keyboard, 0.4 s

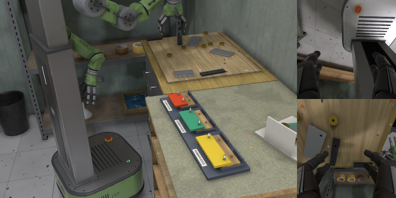R 93 516 1568, -4 98 21, -98 0 -21, 89, tips 18 -53 147, 18 52 147, -18 52 147, -18 -52 147. L -417 913 1611, -36 91 -22, 54 0 -84, 126, tips 18 74 147, 18 -74 147, -18 -74 147, -18 74 147. Base. Camera 1465, -3 50 86, 100 5 0

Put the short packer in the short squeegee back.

R> a64 f7 w62 i2
